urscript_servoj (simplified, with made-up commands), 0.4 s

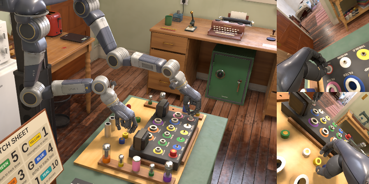R joints -10 -3 -8 101 -7 -63 11, 411 -96 898, 0 0 -100, 99 14 0, 38, tips 15 20 125, 24 74 125, 6 73 125, -10 40 66, -21 39 60. L joints -9 43 -4 48 -11 -55 24, 656 120 932, 4 0 -100, -99 -14 -4, 0, tips 15 -41 123, 24 -56 124, 5 -51 123, -10 -40 62, -21 -40 56. Torso joints 710. Base. Camera 894 -1287 1754, -30 83 -46, 93 37 6
right: servoj([-0.1735, -0.0453, -0.1473, 1.7598, -0.1171, -1.1052, 0.2007])
right: rq_move(153)
right: set_thumb([0.015, 0.020, 0.125])
right: set_index([0.024, 0.074, 0.125])
right: set_middle([0.006, 0.073, 0.125])
right: set_ring([-0.010, 0.040, 0.066])
right: set_little([-0.021, 0.039, 0.060])
left: servoj([-0.1522, 0.7439, -0.0717, 0.8368, -0.1987, -0.9633, 0.4213])
left: rq_move(255)
left: set_thumb([0.015, -0.041, 0.123])
left: set_index([0.024, -0.056, 0.124])
left: set_middle([0.005, -0.051, 0.123])
left: set_ring([-0.010, -0.040, 0.062])
left: set_little([-0.021, -0.040, 0.056])
set_torso([0.710])
set_base([0.000, 0.000, 0.0000])

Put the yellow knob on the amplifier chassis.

right: servoj([-0.1731, -0.0376, -0.1469, 1.7563, -0.1151, -1.1113, 0.1995])
right: set_index([0.024, 0.073, 0.126])
right: set_little([-0.021, 0.039, 0.059])
left: servoj([-0.1524, 0.7577, -0.0712, 0.7907, -0.1945, -0.9674, 0.4175])
left: set_thumb([0.015, -0.042, 0.123])
left: set_index([0.024, -0.055, 0.124])
left: set_middle([0.006, -0.052, 0.124])
left: set_ring([-0.010, -0.041, 0.060])
left: set_little([-0.021, -0.040, 0.055])
set_torso([0.709])
